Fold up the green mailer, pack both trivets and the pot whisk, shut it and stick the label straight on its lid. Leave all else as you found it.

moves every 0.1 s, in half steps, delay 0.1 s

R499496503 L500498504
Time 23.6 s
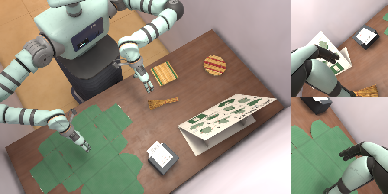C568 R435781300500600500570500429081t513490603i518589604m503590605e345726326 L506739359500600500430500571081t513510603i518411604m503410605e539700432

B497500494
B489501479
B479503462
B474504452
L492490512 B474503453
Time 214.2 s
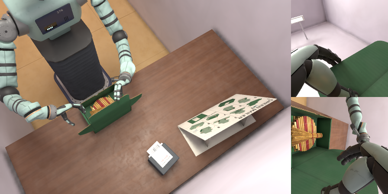C568 R431761324559571462555499583060t513503604i518576605m504576605e342765354 L479748342499518402516597518068t513499605i517419605m503419605e471784456

L489512515466500472500i500502501m501505500
L488514518455500466500i500503501m501502501
L486518520465498477500t499497501i500505501
L485520523489498494500t500493500i500505500m500502500e493514516
L481524529514500509500t500492500i500505500e506524545
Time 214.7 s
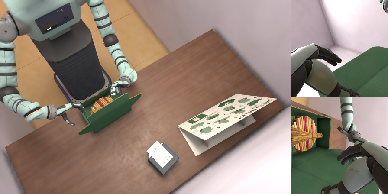C568 R431762324559571462555499583060t513503604i518576605m504576605e342765354 L476752346500489401536593490067t513500605i517422606m504417606e458788452

L479530534529502521500t500504499i500496499m500502499e506528560
L479530534537500531500i500495500m500502500e514524565
L479530529545500534500e549510571
L481532524539502530500
L488536520528500522500
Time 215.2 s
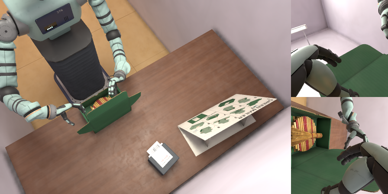C568 R431761324559571462555499584060t513503604i518576605m504576605e342765354 L471761353499517402517597517067t513500604i517421605m503420605e463794469

L494536513515500511500
L498534505
L499524503
L499508503500500500500
hold
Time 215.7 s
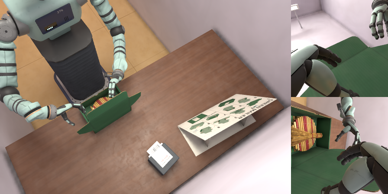C568 R431761324559571462555499583060t513503604i518576605m504576605e342765354 L469772356497530405506595530068t513501604i517420606m503420605e466795475

hold
hold
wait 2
L501494502
hold
hold
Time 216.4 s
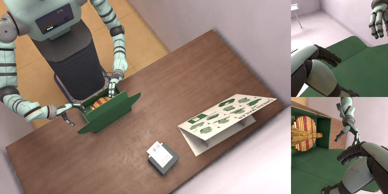C568 R431761324559571462555499583060t513503604i518576605m504576605e342765354 L469772356497530405506595530068t513501604i517420606m503420605e466795475

L501470502501500502500
L499442498503502503500
L500416496507504506500
L502398493509504507500
L506402489508502505500
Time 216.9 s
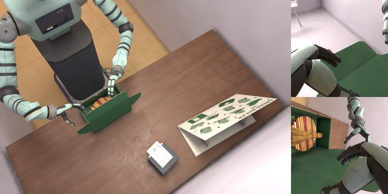C568 R431761324559571462555499583060t513503604i518576605m504576605e342765354 L469758355494533406504594533068t513501604i517421606m503420605e480786474

L512416480508502503500
L521446466505502502500
L532478455
L533496453
L530504461
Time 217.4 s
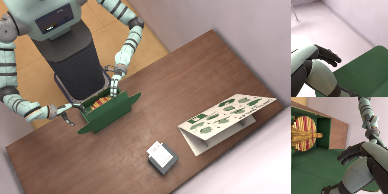C568 R431762324559571462555499583060t513503604i518576605m504576605e342765354 L475744345492538408502592538068t513501604i517421606m503420605e496766465

L517514478
L503520497
L498520505495500498500
L495516508490500495500
L489514515479500484500
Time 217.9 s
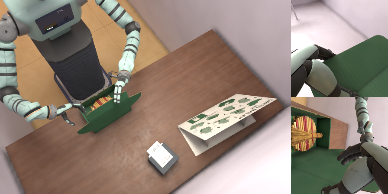C568 R431761324559571462555499583060t513503604i518576605m504576605e342765354 L478748341492536407503593535068t513501604i518420605m503420605e491770461

L486514518467500474500
L490518519461498472500
L491524516460498473500i501505501
L489528517469498480500t499500500i501508501
L491530516483498489500i501511502e451520495
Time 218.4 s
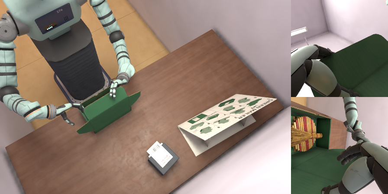C568 R431761324559571462555499583060t513503604i518576605m504576605e342765354 L475752346497506400524597505072t513501604i517413604m503420605e467788458

L495518510493500494500i501511502
L500506504497500497500i500510502
L501500502i500509502
hold
hold
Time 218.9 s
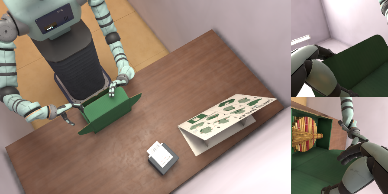C568 R431761324559571462555499583060t513503604i518576605m504576605e342765354 L474755347497501400528596501068t513501604i518422606m503420605e461790458

hold
L501502502i500504500
L495512508506500504500i500503500
L489524515514500509500
L488528518518500512500i500502500
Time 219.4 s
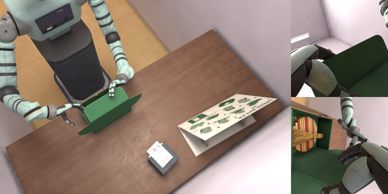C568 R431761324559571462555499583060t513503604i518576605m504576605e342765354 L473757348497505400525597504067t513501604i518423605m503420605e461791459

L489530517520500514500
L491530514528500517500i500502501
L491530514532500522500i500502501
L492532514524500519500
L495530508517500511500i500505501
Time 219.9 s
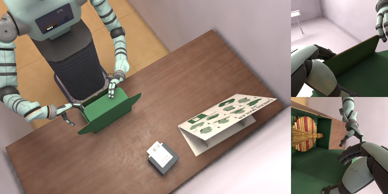C568 R431761324559571462555499584060t513503604i518576605m504575605e342765354 L470766352495527404509596526071t513501604i518418605m503418605e468793470

L497522503510500505500i500507501m500504500
Rm499501500 Li500508501m500506500
Rm498501500 L500506500503500501500m500509500
Li500511501m500510501
R498494501 L501506502i500512501m501511501
R489494498m497502500 L497516503497494497500m501512501
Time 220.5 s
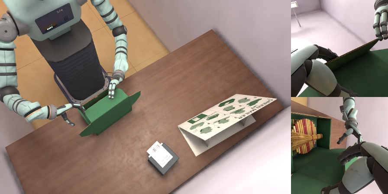C568 R431762324559571462555500584060t513503604i518576605m505575605e342765354 L469769353493531405506595531073t512501604i518416605m503414604e470792473

R476494494 L495524504493488492500i499513502m500513501
R471492492m496499499 L499522503i499514502m500515501
R474496493m499498499 L500502500499496498500i499510501m499513500
R488498496m501499500 L503480501497498499500i500505500m500511500
L503460501493500494500i500501500
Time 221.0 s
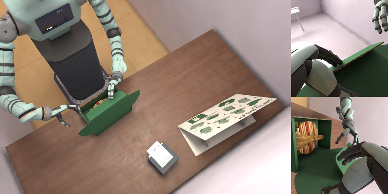C568 R426761323559571462555499583061t513503604i518576605m502577605e338765354 L468772354499527404508596527065t512501604i517427606m504420605e461796472

L504450499478500481500i500498500m500506500
L503448501463500471500i500497500m499502500
R497498503 L494448517467500474500i500496499m499499499
L487450533481498484500t500496500
L491466531504488500500i500499500m500498500
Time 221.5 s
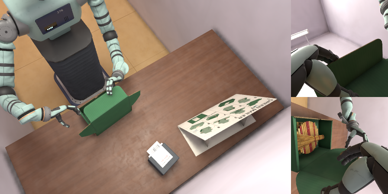C568 R425762322559571462555499583060t513503604i518576605m503576605e338765354 L469759354502506400525597506062t512501604i518425606m503429605e456796467

L497480520524478517500m500497500
L501484515532472526500
L504488516536468531500m500498500e626444520
L512498521547460538500
L515504522561452541500
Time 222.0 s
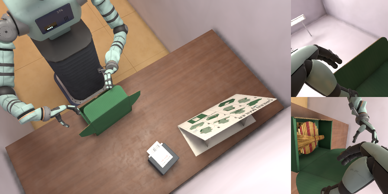C568 R425761322559571462555499583060t513503604i518576605m503576605e338765354 L468754360520527406506596529060t513497604i518424606m503425605e475790475

L513504523567450545500
L513504523567450547500i500501499e428494391
L515504518564452544500e440470384
L518504512559456537500e449454391
L519502510550476524500e472458423
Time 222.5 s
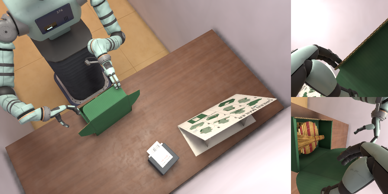C568 R425761322559571462555499583060t513503604i518576605m503576605e338765354 L473757366529583452450556566061t513497604i518424605m503424605e468785454

L518502508539500506500e507466463
L518504508523526487500i500501501e557472508
L516504507510548475500e593478548
L516504507506560470500
L517506504504566466500
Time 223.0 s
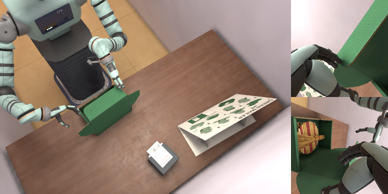C568 R425762322559571462555499584060t513503604i518576605m503576605e338765354 L477759369529593476457535583061t513497604i518423605m503424605e475776449

L515506501503572464500i500503500
L515506501505576462500
L519506499506580459500
L522506496505586457500
L524504495503588458500e543444535
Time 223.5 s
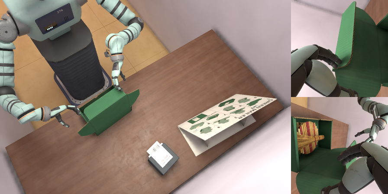C568 R425761322559571462555499583060t513503604i518576605m503576605e338765354 L481760368538582457533532589060t513497604i517424605m503424605e497765467

L526504496503584458500i501502500e527452515
L524502495503572463500e516462496
L518500495502558471500i502503501
L512500498501540480500
L508500499499522487500
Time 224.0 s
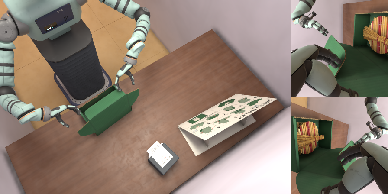C568 R425762322559571462555499583060t513503604i518576605m503576605e338765354 L487761366526571435590506543061t513497604i517423605m503424605e505753471

L503500501500510494500i501504500
hold
hold
hold
L508492514
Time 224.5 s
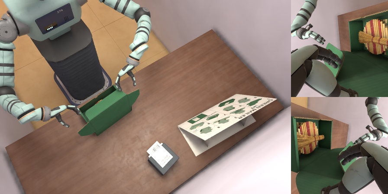C568 R425761322559571462555499583060t513503604i518576605m503576605e338765354 L488761366522570432595501532060t513497604i518425605m503424605e505752470

L515486527
L517490532502500499500i500499500
L516496530
L507498519i499498500
hold
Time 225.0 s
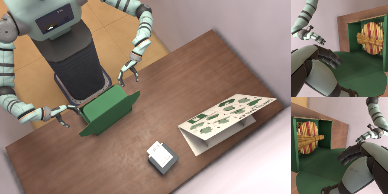C568 R425761322559571462555499584060t513503604i518576605m503576605e338765354 L491760372523570433595500532060t513497604i518426605m503425605e507751475

hold
hold
hold
R518498491491498504500 L507502478502500489500
R535502480484496508500 L512508453506500476500
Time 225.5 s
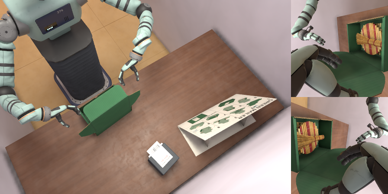C568 R426762322559571461555500584060t513503604i518576605m503576605e338765354 L492760372524570433595499533060t513497604i518425606m503425605e507751476

R545506472479496512500 L515512439510500470500
R550504468476496511500 L516512436510500470500
R546502469480496510500 L513510450505500481500
R538502477484498508500 L509510467501500491500
R529506487 L498514479
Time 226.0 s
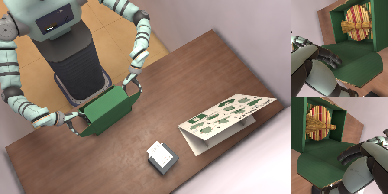C568 R438764313554569451550520584060t513503604i518576605m503576605e351759351 L496764356538568438592477531060t513497604i518425606m503425605e503747460

R522510496496500500500 L489518487
R517514504 L489514494
R512518508500502500500
R504512509499508498500 L494500502498492501500t502497501
R500504511497516497500e496524512 L491500505496482500500
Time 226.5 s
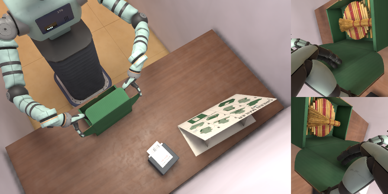C568 R444767312553568449551524583062t511501604i518576605m503576605e356759352 L495767354539568438592476532062t511500604i518425606m503425605e501748456

R498502511496524495500t502502501 L490500508495474498500t503496501
R499502513496530495500t503503501 L490500506494470496500t504495501
R499502513496532495500t504504501 L487502505494470496500t503495501i500501500m500502500
R501502515495534493500t505505501 L486502503494468496500t503491501i500504500m500503500
R501502515493532494500t506506501 L486500503492468497500t503487500i500507500m500505500
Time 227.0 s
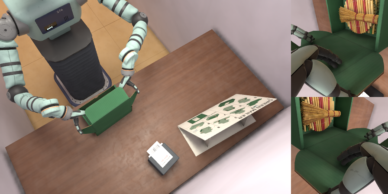C568 R442768315541563434570525567063t510500604i518576605m504575605e353765355 L493767355556563447580475555062t510499604i518425605m504424605e501750459

R502502516495528493500t506507501 L484500502493472498500
R499502520502520493500t507507501 L481502505494480502500t503492500i500502500m500502500
R497504525505512492500t507507501 L478504509494490507500t503497501i500498500m500499500
R494506528513500489500t507508501 L473504513492502514500t503501501i500495500m500497501
R493506531519488488500t506509501 L471506513491512521500t503501501i500494500m500496501
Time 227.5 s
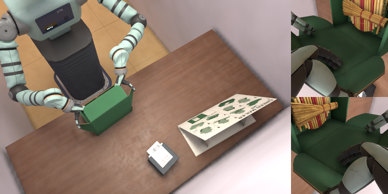C568 R442768320532561427582520553063t512499604i518576605m503575605e352771358 L488768358564561454569480569056t510498604i518430606m504428605e500753458

R494508530521480488500t506510501 L470508511492520524500m500497500
R498508529521476488500t506511501e489516511 L472506511493524522500t504495501
R500508523517478489500 L477506507494522517500t504493501
R501504519512482491500t503508501 L482506505494518513500t504492501
R493502516507484495500t501505501 L488502509497516508500t504492501
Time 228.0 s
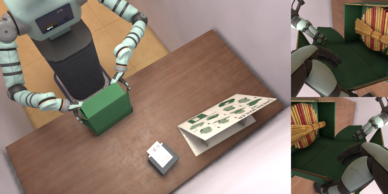C568 R441770328549568445572503569056t517507605i518576605m503576605e347774360 L480770360543568440583497556063t512500604i518425606m504424605e501757464

R486498514504486499500t499503500 L491498514499514503500t503493500
R490496508500492500500t499501500 L494498511498508501500
R497496503499496498500t498500500 L496498506
R499498503t497499500
R499498503500500500500t497499499i500497500m500497500 Lt500497500i500502500m500503500
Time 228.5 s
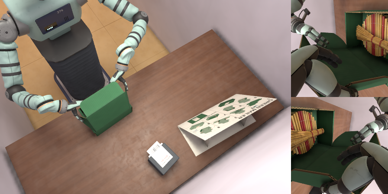C568 R439770330555568451566500575056t516507605i518576605m503576605e345774360 L479770362536568436587500549058t514495604i518425606m504424605e502757467

Rt498498499i500495500m500495500 Lt499499500i500504500m500505500
Rt498498500i500495500m500495500 Lt499500500m500505500
Ri500495500m500495500 Li500504500m500505500
Rt499500500i500495500m500495500 Li500504500m500505500
Rt499500500i500495500m500495500 Li500504500m500505500
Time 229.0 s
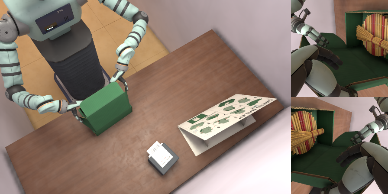C568 R439770330555568451566500575054t513503605i518569605m503569605e345774360 L479770362536568436587500549053t512496604i518430606m504430605e502757467

Ri500495500m500495500 Li500505500m500505500
Ri500495500m500495500 Li500505500m500505500
Ri500495500m500495500 Li500505500m500505500
Ri500495500m500495500 Li500506500m500505500
Ri500495500m500495500 Li500506500m500505500
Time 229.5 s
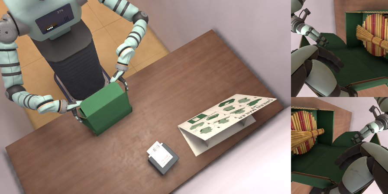C568 R439770330555568451566500575047t512502605i518561605m503562605e345774360 L479770362536568436587500549046t512496604i518437606m504438605e502757467

Ri500495500m500495500 Li500506500m500505500
Ri500495500m500495500 Li500506500m500505500
Rt500501500i500495500m500495500 Li500506500m500505500
Ri500495500m500495500 Li500506500m500505500
Ri500495500m500495500 Li500506500m500505500
